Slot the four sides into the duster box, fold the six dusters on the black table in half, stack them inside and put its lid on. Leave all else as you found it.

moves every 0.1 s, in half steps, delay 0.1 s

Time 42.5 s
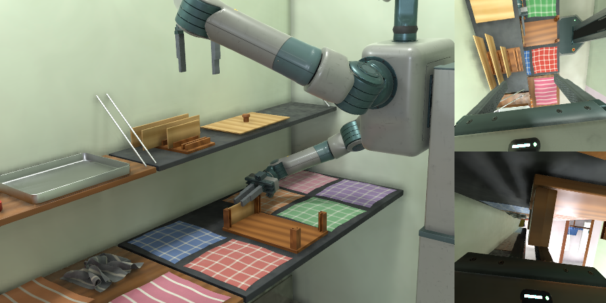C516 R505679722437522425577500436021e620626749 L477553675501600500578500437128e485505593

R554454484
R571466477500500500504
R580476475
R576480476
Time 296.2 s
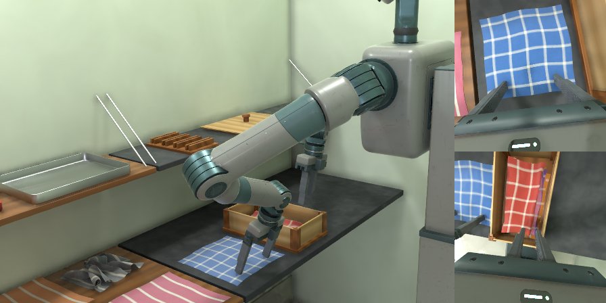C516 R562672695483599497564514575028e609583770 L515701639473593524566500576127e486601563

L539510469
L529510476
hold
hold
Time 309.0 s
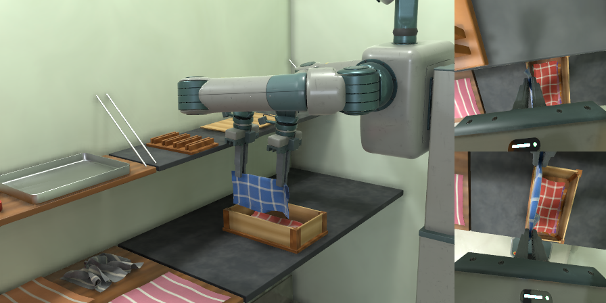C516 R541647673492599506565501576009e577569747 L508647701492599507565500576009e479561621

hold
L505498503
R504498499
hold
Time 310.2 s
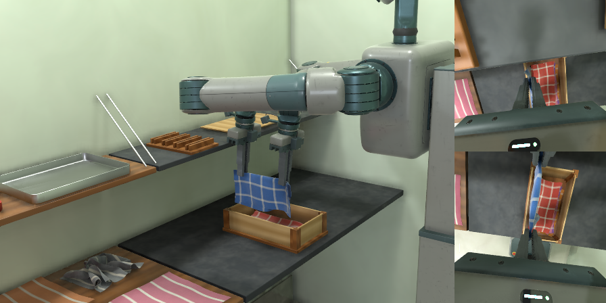C516 R542647675492599506565500576009e578569748 L508647702492599507565500576009e479561622

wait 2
R502500499
R502508499 L502506501
R502516499 L504516501
R502530499 L504530501
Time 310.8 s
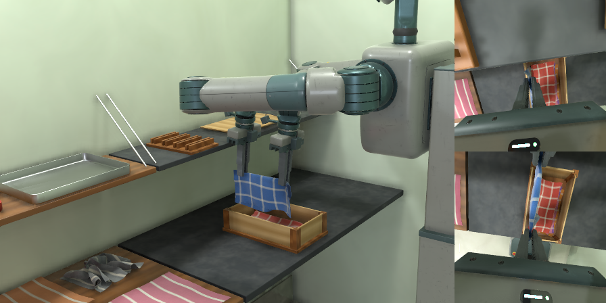C516 R542648675492599506565500576009e578570748 L508647702492599507565499576009e480562622

R499538498 L502540499
R496546493 L498546494e505524505
R495548489 L493550489498500501500
R493548487499500502500 L491550488499500502500
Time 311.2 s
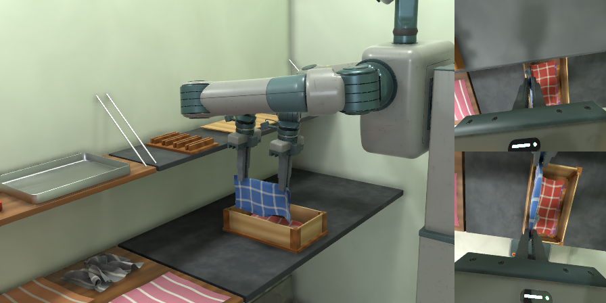C516 R541654674492599506565500576009e577574747 L508653702492599507565500576009e480565622

R495550489497500503500 L495550489497500503500
R502546499495500505500 L501546498495500505500
R511542510493500506500 L511540510493500506500
R520536520493500506500 L520536520493500506500
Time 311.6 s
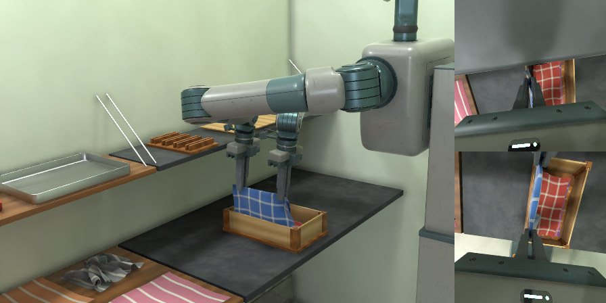C516 R540661673491599505565502576009e579579747 L507661701491599505565502576009e481569624

R526532526493500506500 L526532528494500508500
R528530530495500505500 L528530530
R530530529495500505500 L530530529495500505500
R530532529495500505500 L528532528495500505500
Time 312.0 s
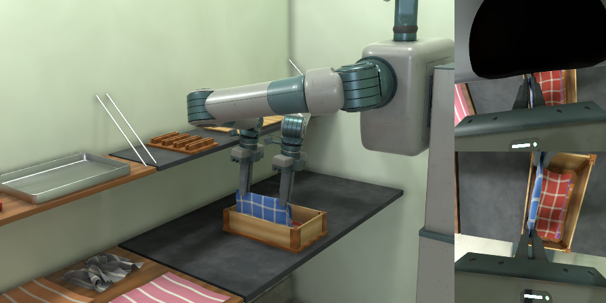C516 R544667677488599502565507576009e586583752 L511667705488599501565507576009e485573632

R528534528495500503500 L526534528495500505500
R526534528495500503500 L526534528495500505500
R526536528495500503500 L526534528495500505500
R528536528495500505500 L528534528495500505500e535522547
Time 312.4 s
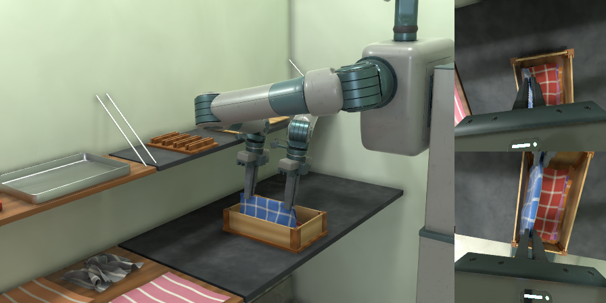C516 R548672682486599499564510576009e593587757 L515672709485599498564511576009e490577640

R527536526495500505500 L526534526495500505500e537522548
R526536526495500505500 L528536528e540524549
R526536526495500503500 L526536526497500505500
R526536526495500503500 L526538526497500505500
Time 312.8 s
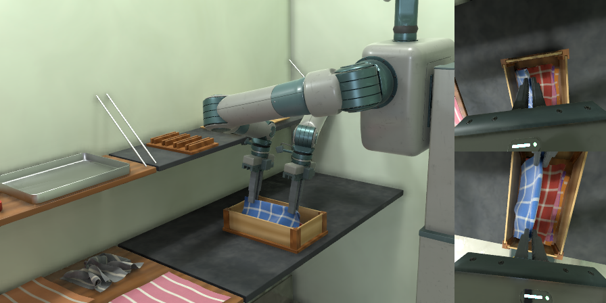C516 R551678686483598496564514576009e601590762 L519678714483598495564515575009e496580647

R526536526495500505500 L526536526495500505500
R526536526495500505500 L526536526
R526536526495500505500 L525536524495500505500
R525534524 L525534524
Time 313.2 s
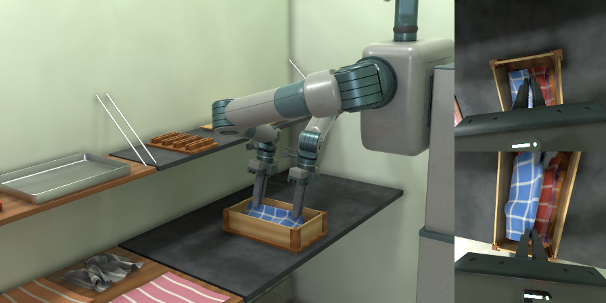C516 R555684690481598493563518575009e609593765 L522684718481598493563518575009e502585653

R522532521497500503500 L523530523497502503500
R519526518 L517524516
R514518513499500502500 L513518511499500502500
R508510508 L506508507501500502500
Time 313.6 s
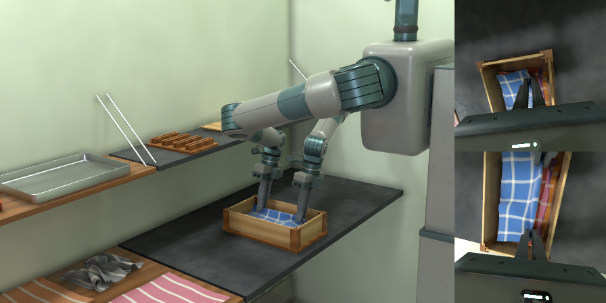C516 R558689694479597491563520575009e615596768 L525689722479597491564521574009e508588658

L505504503
hold
hold
hold
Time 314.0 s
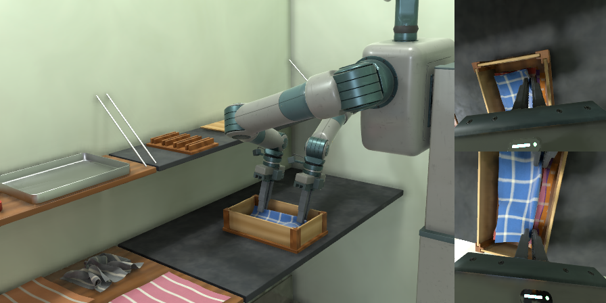C516 R559690695479597491563521575009e616596768 L526690723479597491563521574009e509589658

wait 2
R499498496 L499498496
R498498494
hold
L499498496
hold
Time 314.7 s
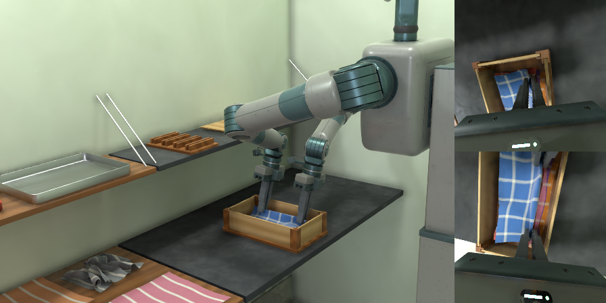C516 R559690695479597491563521575009e616596768 L526690723479597491563521574009e509589658

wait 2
R496490493499500498500 L496488493
R493480487501500498500 L491478488501500498500
R484466479503500495500 L484464479505500497500
R481456474504500493500 L479456475507500494500e453468465
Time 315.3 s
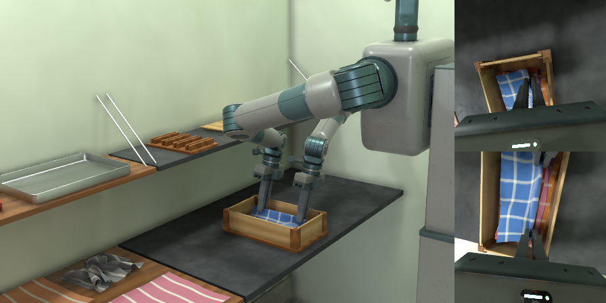C516 R558688694479597491563520575009e614595767 L525688721479597492564520574009e506587656

R476450471504500493500 L475450469507500494500
R475448469504500493500 L475446469507500494500
R475446469504500493500 L475446469505500495500
R475444469506500492500 L475444469505498495500
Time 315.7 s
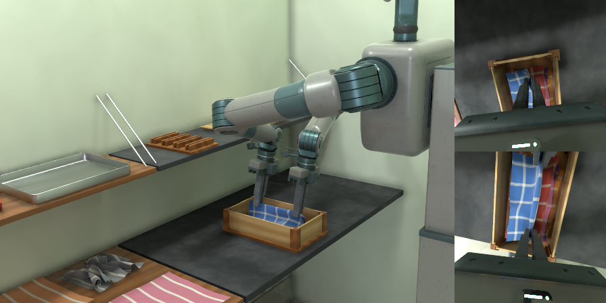C516 R554680689483598493564516575009e605591764 L521680717482598496564515575009e498582649

R475444469506498492500 L475444469505500495500
R475446469506498492500e440460475 L475444467507500494500
R475446467504500493500e441458472 L475446467507500494500
R475444467504500493500 L475446469507500494500
